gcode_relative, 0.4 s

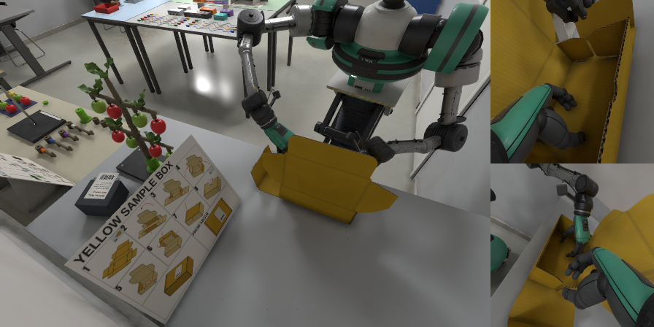R 501 -83 901, -1 7 -100, -3 100 7, 22, tips 15 28 124, 24 64 126, 6 66 125, -10 40 66, -22 39 59. L 485 95 798, 0 0 -100, -82 58 0, 49, tips 15 -14 125, 24 -79 126, 7 -78 126, -9 -40 66, -21 -39 60. Base. Camera 1005 168 1497, -49 -44 -75, -61 79 -6

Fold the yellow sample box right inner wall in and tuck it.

T1 G91 G1 X16.8 Y-69.9 Z-10.2 A8.4 B0.4 C3.5 S33.7
T2 G91 G1 X0.0 Y0.0 Z0.0 A0.0 B0.0 C0.0 S48.9
T2 M100 (thumb) 0.1 -1.0 -0.8
T2 M100 (index) 0.1 1.2 -0.7
T2 M100 (middle) -0.9 1.1 -0.7
